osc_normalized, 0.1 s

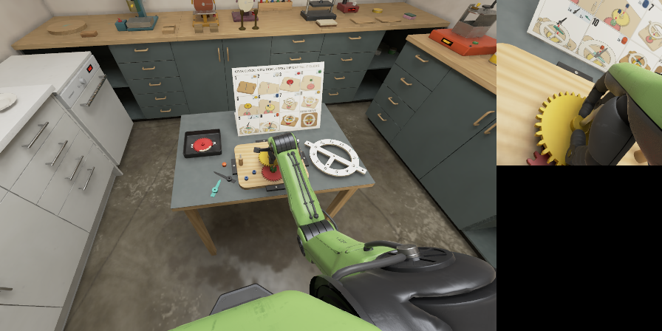R 606 -255 43, 4 3 -100, 94 -34 3, 8, tips 17 30 107, 18 62 109, 6 46 63, -10 43 56. Base. Camera 122 -21 669, 59 -17 -79, -27 -96 0

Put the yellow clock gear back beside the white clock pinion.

[0.000, 0.000, -0.013, -0.009, 0.004, 0.014, 1.00, 0.000, 0.000, 0.000, 0.000, 0.000, 0.000, 0.000, 0.000, 0.000, 0.000, 0.000, 0.000, 0.000, 0.000, 0.000]
